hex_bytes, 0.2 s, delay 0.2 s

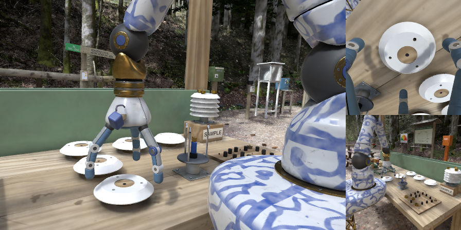R -84 194 497, 1 100 0, -83 1 56, 137, tips 0 -77 147, 66 38 146, -66 39 147. Camera 266, 1 16 99, 100 -4 0

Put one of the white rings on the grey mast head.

800800800800800800078800800800800800800800800800
